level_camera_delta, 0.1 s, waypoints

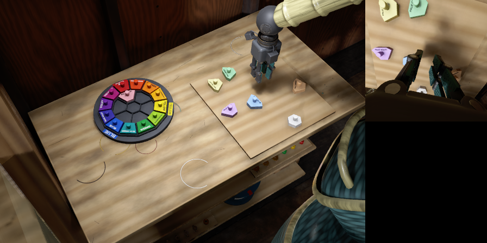R 231 1085 979, -1 100 0, 90 1 43, 28. Base. Camera 1188, -3 81 58, 100 4 0

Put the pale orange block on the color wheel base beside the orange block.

R530501502500495499500 B500500500
